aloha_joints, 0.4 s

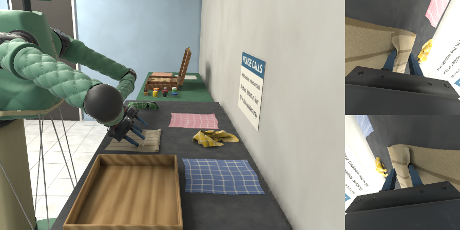R joints 78 38 -122 136 3 -91 24, 569 -92 882, 80 1 -60, -60 -1 -80, 35. L joints 56 44 -98 136 -3 -92 6, 569 97 883, 80 0 -61, 61 0 80, 34. Torso joints 754. Base. Camera 720 -1458 1431, 0 96 -29, 100 0 2
[0.979, 0.773, -1.718, 2.373, -0.052, -1.599, 0.105, 0.31, 1.357, 0.659, -2.125, 2.369, 0.056, -1.596, 0.423, 0.32, 0.754, 0.000, 0.000, 0.000]

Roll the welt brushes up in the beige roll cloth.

[1.014, 0.775, -1.655, 2.399, 0.190, -1.607, 0.071, 0.39, 1.406, 0.678, -2.073, 2.397, 0.277, -1.530, 0.385, 0.39, 0.754, 0.000, 0.000, 0.000]
